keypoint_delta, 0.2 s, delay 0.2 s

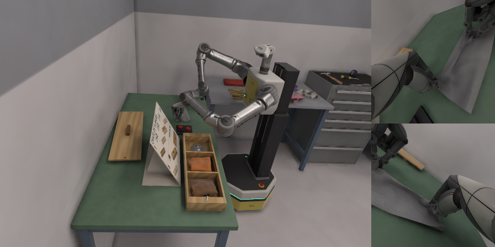R 14 838 1692, -42 91 -3, -90 -42 -9, 0, tips 18 45 134, 18 57 135, 7 49 68, -11 46 60. L 0 836 1505, 0 100 0, 90 0 -44, 0, tips 17 -44 135, 18 -57 136, 7 -48 68, -11 -47 60. Base. Camera 866, 4 51 86, 100 -7 0

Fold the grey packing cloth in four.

R478495500543511502541518502t503527487i505474487r500500500 L498502499505500497497500501t504470486i505531484m500500500 B500500500
